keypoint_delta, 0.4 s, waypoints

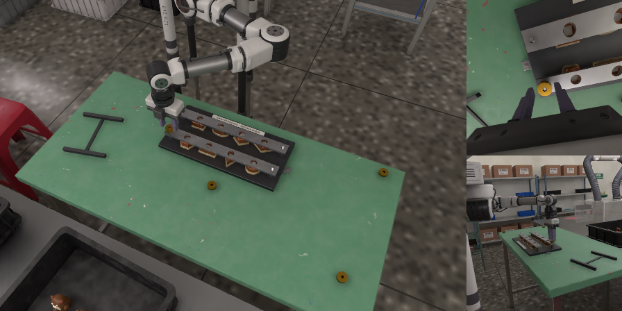R -210 947 799, -1 100 2, 90 2 -43, 39. Base. Camera 1023, 0 81 58, 100 0 0

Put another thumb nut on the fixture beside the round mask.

R500490499500501500500500500 B500500500
